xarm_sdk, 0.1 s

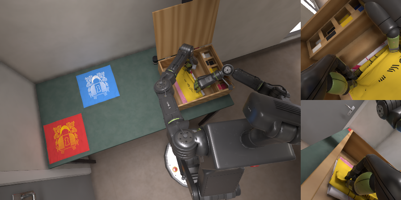R 400 12 41, -7 34 -94, -22 91 35, 0, tips 15 40 124, 21 50 126, 2 48 126, -12 47 122, -27 49 109. L 562 51 40, -8 34 -94, -19 92 35, 0, tips 16 -39 125, 22 -51 126, 6 -48 126, -12 -47 122, -28 -49 110. Base. Camera -19 338 1194, 32 -1 -95, -12 -99 -3
right.set_servo_cartesian([399.8, 12.1, 41.4, 159.6, 1.0, -166.6])
right.set_gripper_position(0)
right.move_thumb(14.6, 39.8, 124.3)
right.move_index(21.2, 50.2, 125.6)
right.move_middle(2.5, 48.2, 126.3)
right.move_ring(-12.0, 46.7, 121.9)
right.move_little(-27.3, 48.7, 109.3)
left.set_servo_cartesian([561.7, 51.3, 40.2, 159.6, -0.3, -168.1])
left.set_gripper_position(0)
left.move_thumb(15.5, -39.4, 124.7)
left.move_index(22.4, -50.5, 125.8)
left.move_middle(5.7, -48.2, 126.1)
left.move_ring(-12.3, -47.4, 121.9)
left.move_little(-27.8, -49.3, 109.6)
base.move(0.0, 0.0, 0.0)

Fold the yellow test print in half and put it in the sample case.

right.set_servo_cartesian([398.7, 18.3, 41.6, 159.7, 1.0, -166.6])
right.move_thumb(19.7, 74.7, 105.3)
right.move_index(18.7, 28.5, 114.7)
right.move_middle(5.3, 36.6, 119.7)
right.move_ring(-12.0, 46.6, 121.9)
right.move_little(-28.0, 48.7, 109.4)
left.set_servo_cartesian([560.3, 57.5, 39.9, 159.6, -0.4, -168.5])
left.move_thumb(19.8, -75.9, 105.2)
left.move_index(18.3, -29.7, 115.8)
left.move_middle(4.9, -36.9, 119.8)
left.move_ring(-12.3, -48.1, 121.8)
left.move_little(-27.7, -49.3, 109.6)
base.move(0.0, 0.1, 0.0)
